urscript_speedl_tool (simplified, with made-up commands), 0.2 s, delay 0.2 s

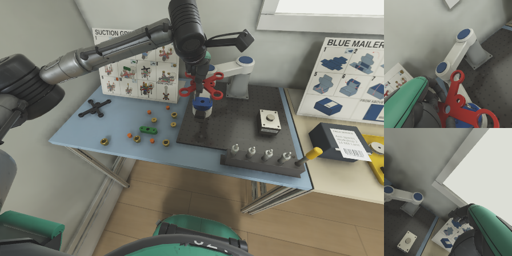R 289 -16 289, 1 100 0, 19 0 98, 96, tips 15 -12 123, 21 106 124, 4 106 125, -13 107 122, -28 104 102. L 23 279 381, 0 100 0, -20 0 -98, 17, tips 17 -25 106, 17 -68 107, 7 -45 63, -10 -42 56, -22 -42 51. Base. Head 11 45. Camera 482, -2 80 61, 100 3 0

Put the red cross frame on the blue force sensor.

right: speedl(in_tool([0.000, 0.000, 0.000, 0.00, 0.00, 0.00]), a=5)
right: rq_move(0)
right: set_thumb([0.000, 0.000, 0.000])
right: set_index([0.000, 0.000, 0.000])
right: set_middle([0.000, 0.000, 0.000])
right: set_ring([0.000, 0.000, 0.000])
right: set_little([0.000, 0.000, 0.000])
left: speedl(in_tool([0.000, 0.000, 0.000, 0.00, 0.00, 0.00]), a=5)
left: rq_move(251)
left: set_thumb([0.000, 0.000, 0.000])
left: set_index([0.000, 0.000, 0.000])
left: set_middle([0.000, 0.000, 0.000])
left: set_ring([0.000, 0.000, 0.000])
left: set_little([0.000, 0.000, 0.000])
set_base([0.000, 0.000, 0.00])
set_head([0.00, 0.00])
